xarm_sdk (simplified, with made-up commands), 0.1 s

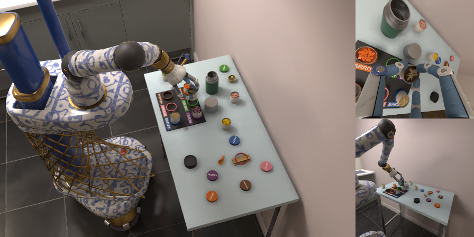R 486 108 859, 65 -6 -76, 28 -91 31, 29, tips 0 -25 147, 11 6 142, -24 19 147. Camera 634 -973 2139, -12 58 -80, 99 13 -6
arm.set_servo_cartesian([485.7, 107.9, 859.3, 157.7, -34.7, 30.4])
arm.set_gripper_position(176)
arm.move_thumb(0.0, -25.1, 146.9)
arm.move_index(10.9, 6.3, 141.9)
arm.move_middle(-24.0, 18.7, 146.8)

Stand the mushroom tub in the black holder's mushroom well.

arm.set_servo_cartesian([438.8, 134.5, 858.0, 157.2, -34.1, 19.2])
arm.set_gripper_position(86)
arm.move_thumb(0.0, -15.2, 143.2)
arm.move_index(10.7, 5.8, 142.0)
arm.move_middle(-14.9, 3.8, 141.8)
